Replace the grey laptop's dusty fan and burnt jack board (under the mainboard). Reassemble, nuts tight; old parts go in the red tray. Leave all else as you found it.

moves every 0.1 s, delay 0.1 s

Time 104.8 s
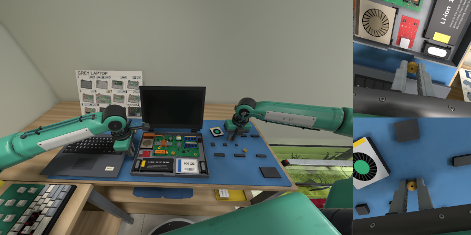C542 R577632349500600500600500496017e648556293 L448622322500600500503500400017e366574282

L491518493
L495516496
L498512498
L499507499
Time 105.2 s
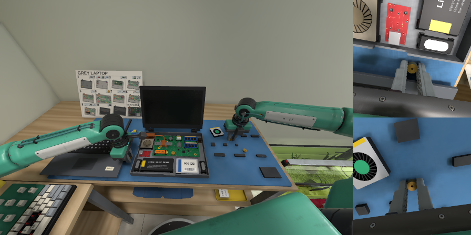C542 R577632349500600500600500496017e648556293 L445630320500600500497500400017e363578278

hold
hold
hold
R499499499500500500510 L500499499500500500510
L500499499500500500509
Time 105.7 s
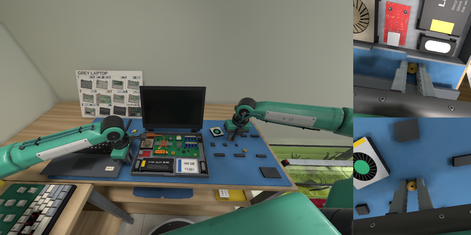C542 R577632349500600500600500496017e648556293 L445631320500600500497500400017e363579277

hold
hold
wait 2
R499492499 L499492499
R499479499 L499479499
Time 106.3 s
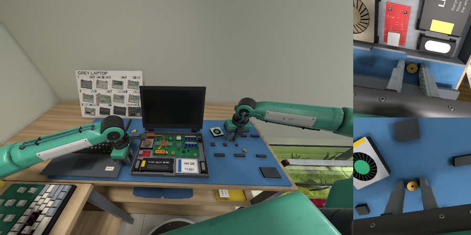C542 R577632349500600500600500496027e648556293 L445631320500600500497500400026e363579278

R499471497 L500473499500501500500
R499471496 L502476499
R495477492 L505483500500505500500
R490485485 L508490500500513500500
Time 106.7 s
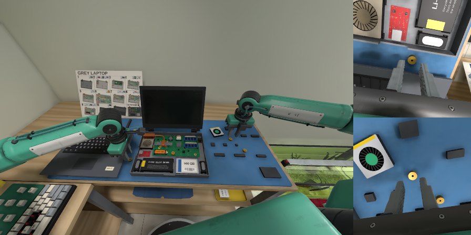C542 R576622348500600500600500496027e649554292 L446622320500600500496500400026e363575279

R483489475 L512495501500521500500
R477490466 L518498501500528500500e512495515
R473489461 L524499502501536500500
R471489459 L530499503501543500500
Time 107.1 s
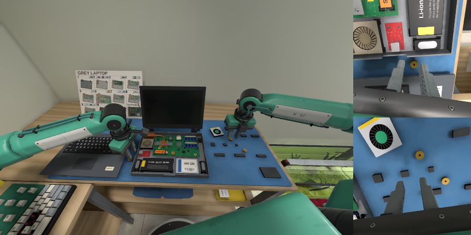C542 R569616338500600500600500496027e649553291 L452619321500600500467500406026e367573284

R474491462 L533500503500547500500
R480493470 L533500503500548499500
R487495480 L533499503501549499500
R494497491 L533499503501549499500
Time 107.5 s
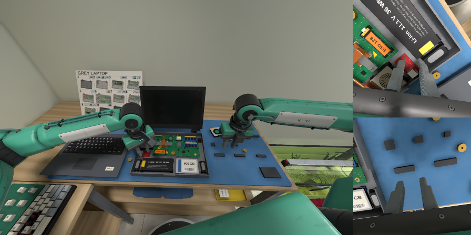C542 R558613323500600501600500496027e647552295 L465619322500600499414499448026e378572294

L534499503501548499500
L533499503501548499500e528494518
R499499499 L532499503501549500500
L532500503501548500500
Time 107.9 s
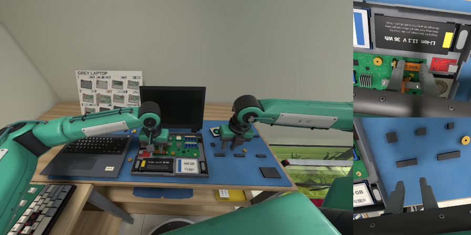C542 R557612321500600500600500496027e646551296 L480619324500600500402500520026e390571303

L530504503501538499500
L526508502500520499500
L518508501500506499500
hold
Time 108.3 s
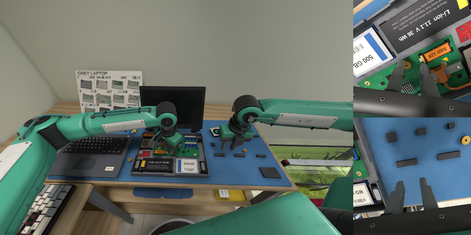C542 R557612321500600500600500496027e646551296 L494621326499600500426500568026e403571309

hold
L499499499
hold
L500503500
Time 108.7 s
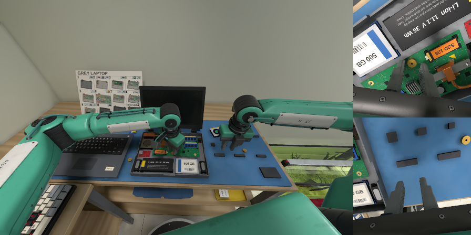C542 R557612321500600500600500496027e646551296 L496622326500600500427500568026e404572309

L501510501501500501500
L501513501
L500512500
L499508500500500500474
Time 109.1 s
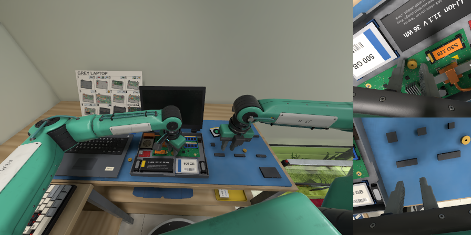C542 R557612321500600500600500496027e646551296 L496626327499600501427499568026e405573309

hold
L500500499
hold
L499500499500487500500
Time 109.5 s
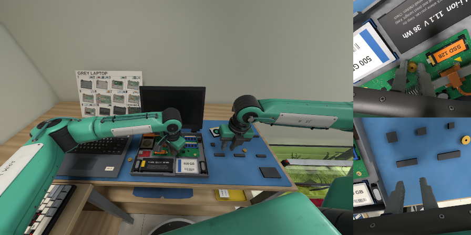C542 R557612321500600500600500496027e646551296 L496628327499600500427499568017e405575309

L499500499500463500500
L499500500500446500500
L499500500500441500500
L499500500500440500500e501507499
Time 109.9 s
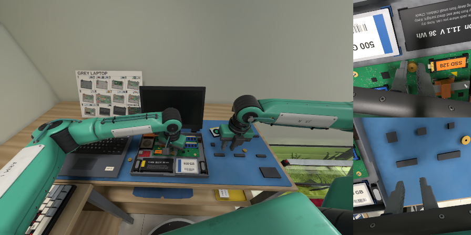C542 R557612321500600500600500496027e646551296 L496628327499600500404499527017e405577309

L499500500500440500500
L499500500500440500500
L499500500500441500500
L499500500500441500500
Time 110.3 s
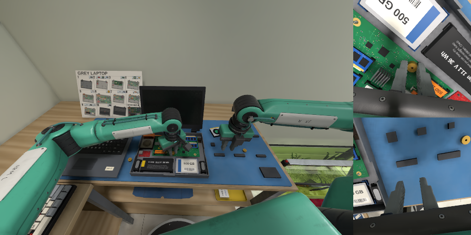C542 R557612321500600500600500496027e646551296 L496628327499600500419500442017e406580308

L499500500500440500500
L499500500500440500500
L499500500500440500500
L499500500500440500500e501504499
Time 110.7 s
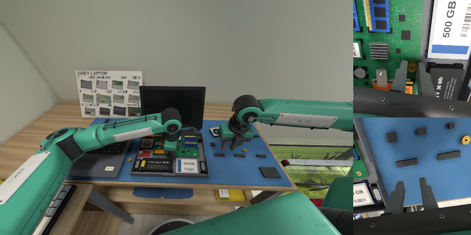C542 R557612321500600500600500496027e646551296 L496628327499600501494501400017e407586307

L499500500500441500500e499495501
L499500500500441500500
L499500500500440500500e501502500
L499500500500440500500e499493502
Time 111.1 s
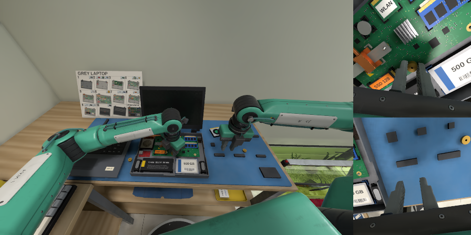C542 R557612321500600500600500496027e646551297 L496628327499600501574501433017e407588307

L499500500500440500500
L499500500500440500500
L499500500500440499500e499499500
L499500500500440499500e498494501
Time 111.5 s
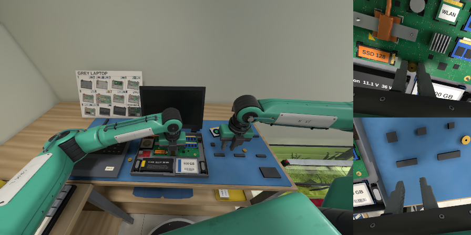C542 R557612321500600500600500496027e646551296 L496628327499600500599501516017e407588307

L499500500500440500500
L499500500500467500510
L499500500501515500508
L499500500501548500500
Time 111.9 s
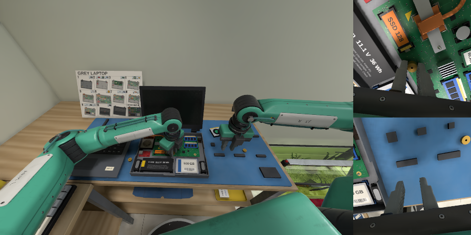C542 R557612321500600500600500496027e646551296 L496628327499600500562500579017e407588307

L499500500501558500500e498486503
L499500499500559500500
L499500499500560500500
L500499499501560500500
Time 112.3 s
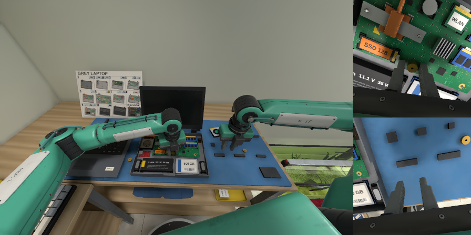C542 R557612321500600500600500496027e646551296 L496629327499600500599501512025e406584307

L500499499501559500500e499486503
L499499499500559500500
L499499499500559500500
L500499499501559500500
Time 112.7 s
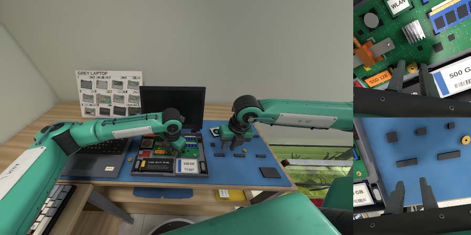C542 R557612321500600500600500496027e646551296 L496629327499600500571501429025e406578309

L499499499501559500500
L499499498500559500500e501489502
L499499499500559500500
L500499499500559500500
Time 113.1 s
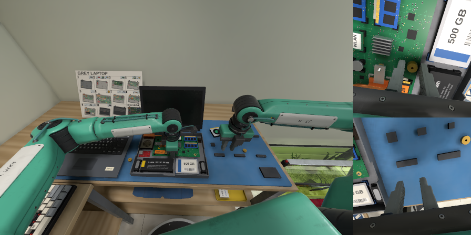C542 R557612321500600500600500496027e646551296 L496629327499600501489500401025e405574309

L499499499500559500500
L499499499501559500500
L500499499501559500500e500493501
L500499499500559500500
